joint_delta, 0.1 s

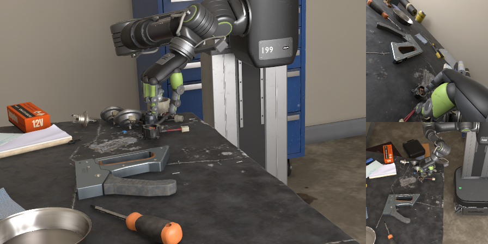R joints 144 99 46 121 -133 -107 93, 399 -418 61, 4 -5 -100, 21 -98 6, 19, tips 16 24 113, 18 70 113, 6 49 71, -12 46 63, -26 44 58. Torso joints 572. Camera 1653 -757 429, -91 28 -30, 31 95 -5

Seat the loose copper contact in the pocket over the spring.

R485555521532443533420488t500511500i501495499m500500500r500500500l500500500
